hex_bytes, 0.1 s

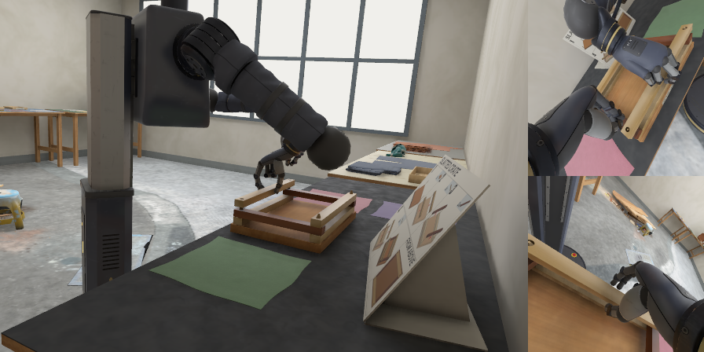R 35 262 1177, 0 100 0, -89 0 46, 37, tips 15 20 124, 24 72 125, 6 73 125, -10 41 64, -22 40 58. L 102 197 1312, 0 100 0, -55 0 83, 0, tips 14 -38 123, 23 -47 125, 5 -49 124, -10 -41 60, -22 -40 55. Base. Camera 1160, 1 19 98, 100 -8 0

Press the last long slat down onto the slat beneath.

7FE7FF7C18008008009D3800800800800800800800800800800800800800800800800800800800800800FFF800800800800800800800800800800800800800800800800800800
